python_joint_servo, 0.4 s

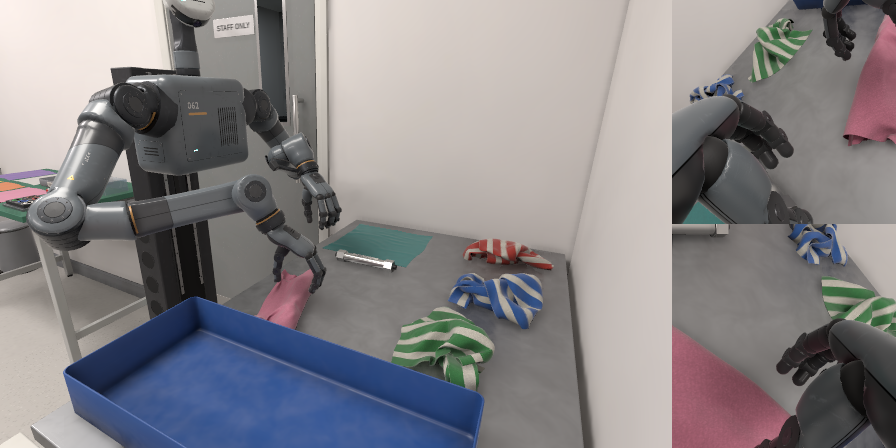R joints 13 49 -41 125 27 -71 36, 478 -137 870, -10 -4 -99, 92 38 -11, 68, tips 17 5 124, 27 89 125, 6 89 125, -16 89 121. L joints 4 45 -46 144 8 -81 45, 398 87 930, 0 -1 -100, -94 34 0, 49, tips 16 -13 123, 27 -79 124, 6 -80 125, -16 -80 121. Torso joints 693. Base. Camera 919 -754 1260, -45 83 -32, 88 48 0
right.servo_j([0.227, 0.847, -0.720, 2.186, 0.469, -1.232, 0.623])
right.gripper.move(0.068)
right.move_thumb(0.017, 0.005, 0.124)
right.move_index(0.027, 0.089, 0.125)
right.move_middle(0.006, 0.089, 0.125)
right.move_ring(-0.016, 0.089, 0.121)
left.servo_j([0.078, 0.780, -0.801, 2.509, 0.146, -1.415, 0.791])
left.gripper.move(0.049)
left.move_thumb(0.016, -0.013, 0.123)
left.move_index(0.027, -0.079, 0.124)
left.move_middle(0.006, -0.080, 0.125)
left.move_ring(-0.016, -0.080, 0.121)
torso.move(0.693)
base.move(0.000, 0.000, 0.000)

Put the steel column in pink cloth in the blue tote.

right.servo_j([0.230, 0.801, -0.766, 2.102, 0.433, -1.199, 0.627])
right.move_thumb(0.017, 0.004, 0.124)
left.servo_j([0.084, 0.789, -0.778, 2.507, 0.170, -1.413, 0.783])
left.gripper.move(0.050)
left.move_thumb(0.016, -0.014, 0.123)
left.move_index(0.026, -0.079, 0.124)
left.move_middle(0.006, -0.079, 0.125)
left.move_ring(-0.015, -0.080, 0.121)
base.move(0.000, 0.000, -0.001)
